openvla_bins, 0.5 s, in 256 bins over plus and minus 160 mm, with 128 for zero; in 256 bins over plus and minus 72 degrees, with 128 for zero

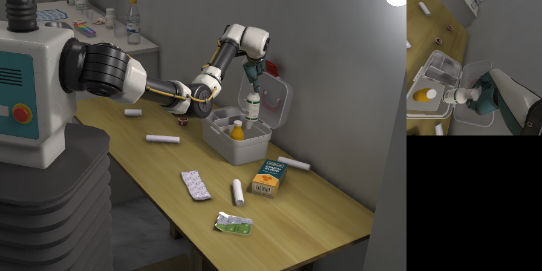R 172 -163 1896, 25 83 49, -20 -46 87, 13, tips 16 28 124, 16 67 125, 6 45 63, -10 43 56, -22 42 51. Camera 965, 4 -89 -46

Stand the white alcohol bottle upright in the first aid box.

126 180 155 128 128 128 0 128 128 128 128 128 128 128 128 128 128 128 128 128 128 128
